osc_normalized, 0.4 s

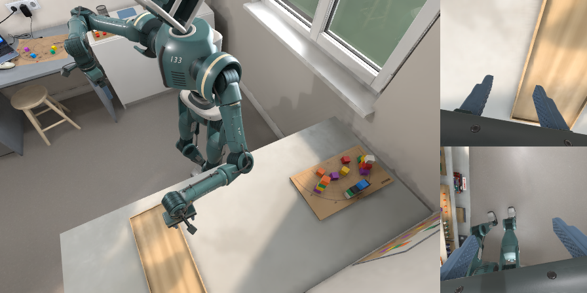R 348 -229 355, 0 0 -100, 0 -100 0, 110. L 458 396 130, 0 0 -100, 95 -32 0, 59. Base. Camera 519 696 1050, -37 -40 -83, -70 72 -3

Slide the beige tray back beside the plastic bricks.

done
